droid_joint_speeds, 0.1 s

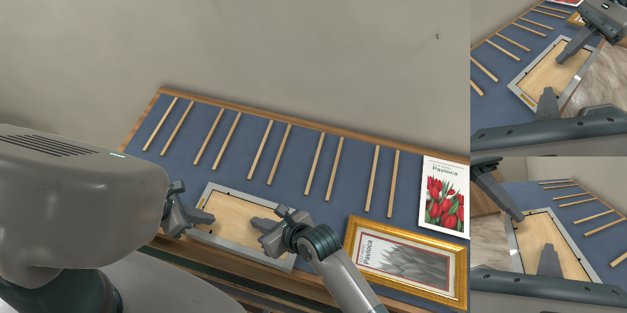R joints 15 32 -44 117 -140 54 -8, 514 -33 43, 39 64 -66, 85 -52 0, 0. L joints 8 32 -37 129 -151 71 5, 473 84 60, 44 -47 -76, -73 -69 0, 0. Torso joints 773. Base. Camera -16 -173 1004, 59 22 -78, 34 -94 -1

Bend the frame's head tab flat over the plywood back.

[0.00, 0.00, 0.00, 0.00, 0.00, 0.00, 0.00, 1.00, 0.11, 0.14, 0.10, -0.25, 0.29, -0.20, -0.18, 1.00, 0.001, 0.000, 0.000, 0.00]
